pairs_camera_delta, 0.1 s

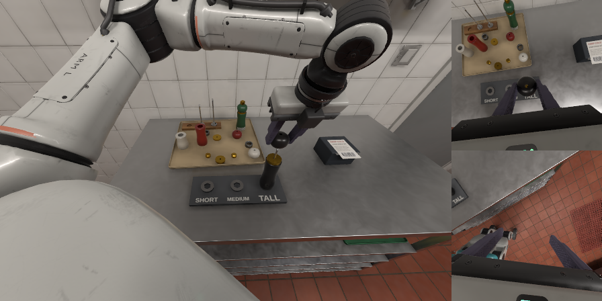R 475 148 105, 0 73 68, 81 40 -43, 128. L 149 -33 421, -2 41 91, 100 -4 4, 50. Base. Head 36 43. Camera 504, 0 -73 -68

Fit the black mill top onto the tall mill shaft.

R: position x=+0 y=+0 z=+0 | L: position x=+2 y=+5 z=+2 rotation rx=+0.0 ry=+0.0 rz=+0.0 grip=-9 | base forward=+0 left=+0 turn_left=+0.0
